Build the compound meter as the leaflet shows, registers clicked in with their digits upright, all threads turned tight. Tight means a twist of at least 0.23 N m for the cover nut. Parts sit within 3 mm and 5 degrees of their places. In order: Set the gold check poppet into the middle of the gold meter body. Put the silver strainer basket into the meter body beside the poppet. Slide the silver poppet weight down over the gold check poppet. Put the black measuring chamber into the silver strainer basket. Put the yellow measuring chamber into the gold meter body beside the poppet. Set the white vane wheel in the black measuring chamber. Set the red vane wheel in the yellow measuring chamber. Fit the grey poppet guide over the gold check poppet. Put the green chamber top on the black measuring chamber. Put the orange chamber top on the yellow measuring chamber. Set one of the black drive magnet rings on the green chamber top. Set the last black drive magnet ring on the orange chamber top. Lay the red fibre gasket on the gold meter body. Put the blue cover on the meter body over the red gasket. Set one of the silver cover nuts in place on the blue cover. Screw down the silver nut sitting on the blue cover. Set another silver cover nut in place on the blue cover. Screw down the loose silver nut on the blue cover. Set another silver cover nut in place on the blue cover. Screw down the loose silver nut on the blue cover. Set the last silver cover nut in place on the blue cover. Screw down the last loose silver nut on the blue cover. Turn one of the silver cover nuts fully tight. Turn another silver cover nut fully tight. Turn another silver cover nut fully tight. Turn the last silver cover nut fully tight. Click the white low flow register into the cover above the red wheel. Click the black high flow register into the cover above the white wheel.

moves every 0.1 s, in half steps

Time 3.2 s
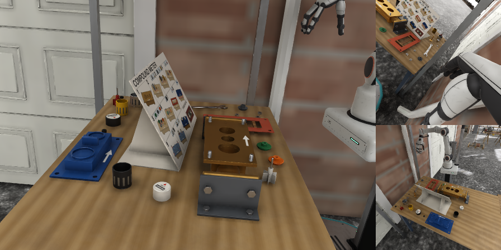C523 R657541638500600500401500487136t521485675i530648677m506649678r482650673l460647646e673470545

R498498498
E496490
E487465
E474432
E462401
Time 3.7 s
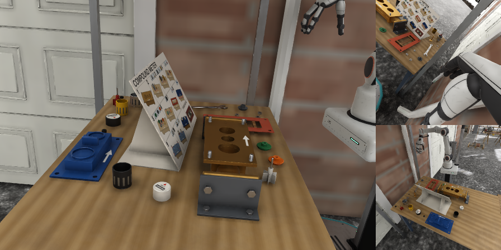C523 R657541638500600500401500487136t521485675i530648677m506649678r482650673l460647646e673470546

E455383
E454381
E460396
E472428
hold
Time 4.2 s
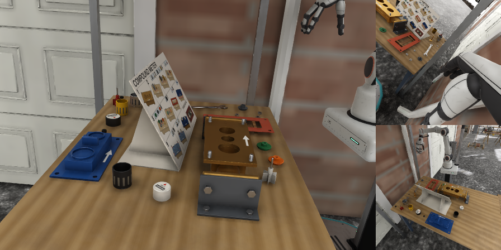C523 R657541638500600500401500487136t521485675i530648677m506649678r482650673l460647646e673470546

hold
hold
hold
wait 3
E504510
E514535
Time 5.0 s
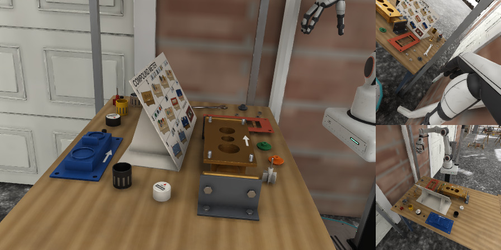C523 R657541638499600500401500487136t521485675i530648677m506649678r482650673l460647646e673470546

E527568
E538599
E545618
E546620
E540603
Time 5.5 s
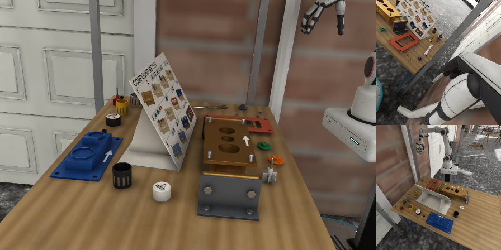C523 R657541638499600500401500487136t521485675i530648677m506649678r482650673l460647646e673470546

E527571
hold
hold
hold
hold
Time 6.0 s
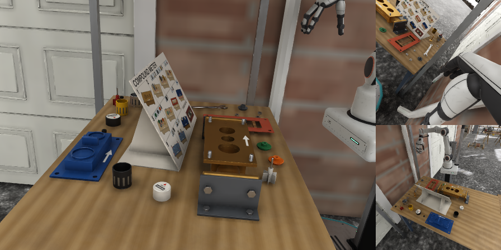C523 R657541638499600500401500487136t521485675i530648677m506649678r482650673l460647646e673470546

hold
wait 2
R500494498
R500480498e500482500
R498466498e500464500
R498462498e500458500
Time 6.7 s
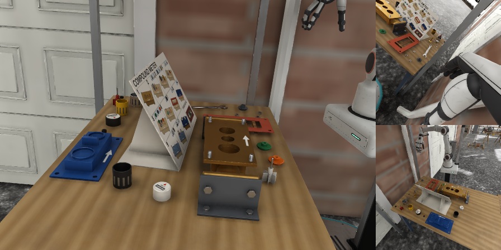C523 R657535638499600500401500487136t521485675i530648677m506649678r482650673l460647646e673466546

R498472496e500470500
Re500486500
hold
hold
R500498498
hold
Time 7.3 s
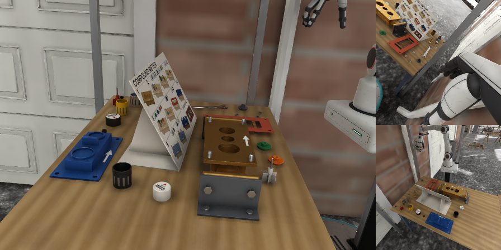C523 R657533638500600500401500487136t521485675i530648677m506649678r482650673l460647646e673463545

hold
R498498498i499500500m500491500r500498500
Ri496500500m500463493r500472500l501489505
Ri493500499m501428466r501427480l505450508
Ri493500499m503426436r503413438l510414480
Rm503454443r503441426l509423439
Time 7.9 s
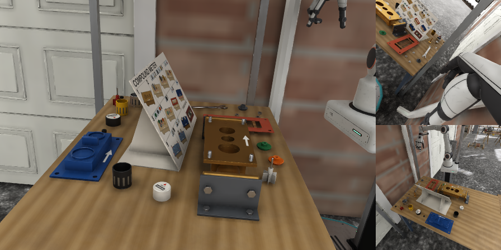C523 R657533638500600500401500487107t521484675i523648676m507577644r483576651l464594653e673463545

Rr502479449l506460437
Rm501497490r501498483l501495459
Rm500499492r501500497l500502491
Rr501500497l501500497
Rr500500497l500500497
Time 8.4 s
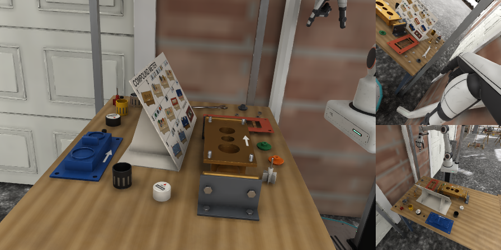C523 R657533638499600500401500487099t521484675i522648676m509562606r486556599l470555588e673463545

Rr500500497l500501496
Rr500500498l500501498
Rr500501498
Rr500501498
R496498494t500503501i500490502
R482490480t500508501i500485502
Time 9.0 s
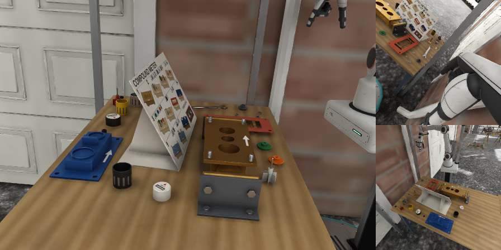C523 R656533638499600500401499487095t521486676i522643677m508561605r486557594l470555585e673462545

R465484461t500511501i500483501
R447484439500502498500t500512500i500487500
R433490425t500512500i500488500
R425494417500502500500t500512500i500486500
R427496417t500514500i500487500
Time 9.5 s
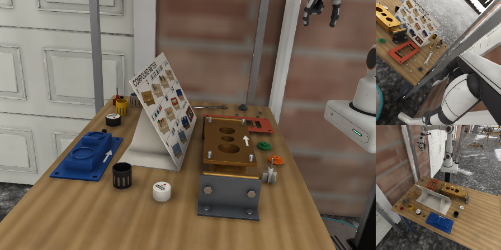C523 R640530620501600500401501489064t522505677i522619678m508561605r486557594l470555585e670459528

R427498419500502502500t500513500i500488500
R423498421500504502500t500512500i500488500
R419498421500504502500t500511500i500488500
R417498425t500511500i500488500
R415500431500504502500t500510500i500489500
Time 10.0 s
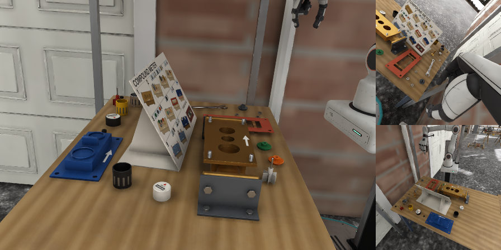C523 R618530599502600501400502492036t522524677i522601678m508561605r486557594l470555585e673461507

R411500435t500510500i500489500
R409498439498504504500t500510500i500489500
R405498443t500511500i500494500
R403500450500504504500t500511500i500495500
R401500454t500511500i500497500
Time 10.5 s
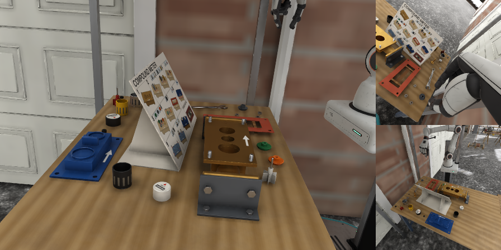C523 R595530585502600500400502495017t522538677i522590678m509561605r486557594l470555585e681462504

R397498460500504504500t500503499i500494499l500500499
R395498466500504504500t501520494i503476492m500501497r500501497l500501497
R392498472500504504500t500502500i499500500m500501500r499500500l500500499
R392500476500504506500t500510498i501492498m500500499r500500499
R390500482502504506500t503523491i504481491m500500497r500500497l501500498
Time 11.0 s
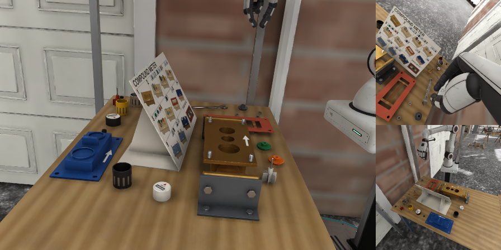C523 R564530575502600500400502499000t522552674i524577676m509562604r486557593l470556584e678460515

R390498488502504504500t500496501i499506501m500500501r500500501l501500501
R390498494500506504500t499490504i497514504m500500502
R390500500t498490504i496514504
R390500506500504504500i498506502l500500501
R388500510500504504500
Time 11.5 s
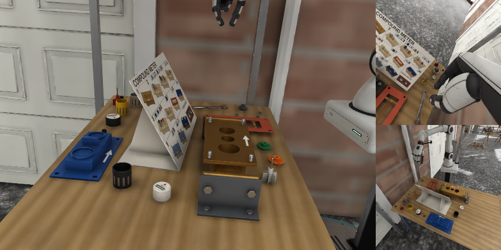C523 R534530574502600500400502503006t521546677i523586678m509562605r486557594l470556585e659460528

R388500516502504504500
R390500520502504504500
R392506522500504504500
R398516524500504504500
R406538523502504504500
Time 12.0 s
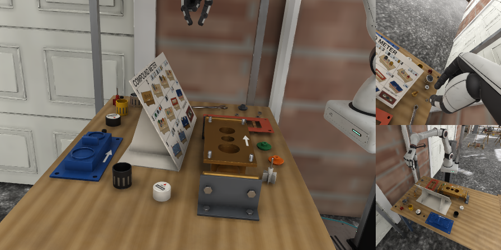C523 R507532578502600499400502506007t521546677i523587678m509562605r486557594l470556585e633469539

R416558521502504504500
R432578517500504504500
R446592515500504504500
R460600513502504504500
R468604511502504504500
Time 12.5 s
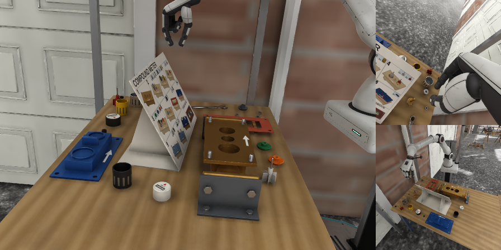C523 R489556583502600500400502509007t521547677i522587678m509562605r486557594l470556585e617480544

R478608506502504504500
R484610506
R490610504
R494608504500504502500
R496596504
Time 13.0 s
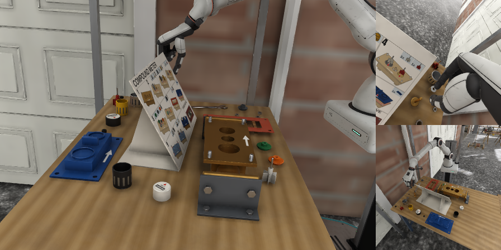C523 R484585584501600499401501512007t521547677i523587678m509562605r486557594l470556585e609488547

R500584502
R502562502
R504544502
R502522502
hold
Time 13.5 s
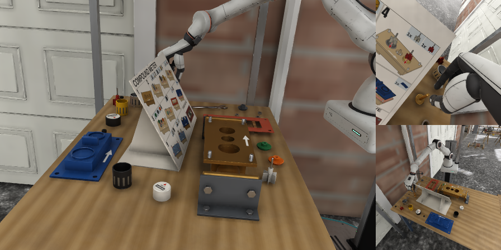C523 R484598584501600500401501513007t521547677i523586678m509562605r486557594l470556585e605493549

hold
R502498498
hold
hold
R504496498
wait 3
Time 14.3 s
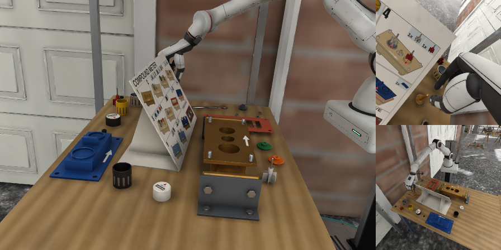C523 R484598584500600500401500513007t521547677i523586678m509562605r486557594l470556585e606493548

R504510494
R506520490
R506528492
R504530498
R502530500
